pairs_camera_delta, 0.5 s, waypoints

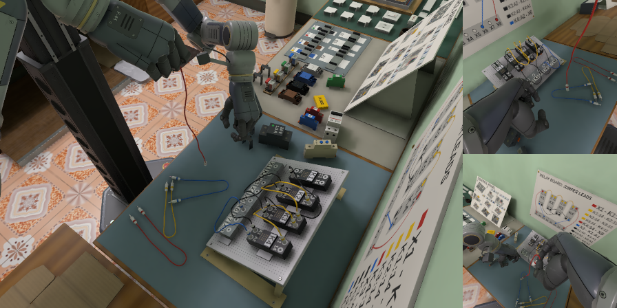R -103 -150 527, 17 28 94, 94 26 -24, 0, tips 18 39 106, 19 50 108, 6 45 63, -10 43 56, -22 42 51. L -5 -55 805, -32 63 71, -47 -75 46, 10, tips 18 -29 106, 18 -65 108, 7 -44 74, -10 -40 66, -21 -39 59. Base. Camera 734, -5 -59 -80

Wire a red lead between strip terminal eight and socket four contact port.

R: position x=-1 y=+0 z=+0 grip=+1 thumb thumb_x=+1 thumb_y=+9 thumb_z=-5 index index_x=+2 index_y=-9 index_z=-6 middle middle_x=+0 middle_y=-1 middle_z=+1 ring ring_x=+0 ring_y=+0 ring_z=+0 little little_x=+1 little_y=-1 little_z=+1 | L: position x=+8 y=+74 z=-20 rotation rx=+12.8 ry=+10.4 rz=+30.1 grip=+1 thumb thumb_x=+0 thumb_y=+0 thumb_z=+0 middle middle_x=+0 middle_y=+0 middle_z=+0 ring ring_x=+0 ring_y=-1 ring_z=+0 little little_x=+0 little_y=+0 little_z=+0 | base forward=+0 left=+0 turn_left=+0.0
